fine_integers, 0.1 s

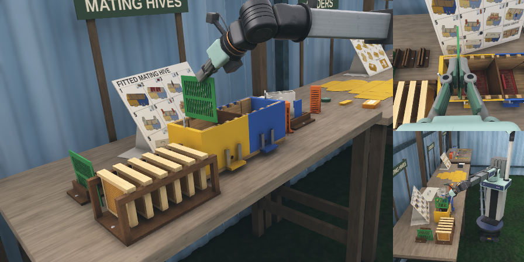R 1003 -97 277, 40 -74 -55, -88 -48 0, 2. Camera 1206 748 408, -19 -93 -31, -97 23 -10
100309,-9710,27674,20635,-12315,11186,208

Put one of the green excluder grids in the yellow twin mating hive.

100283,-9779,26274,20638,-12312,11179,0
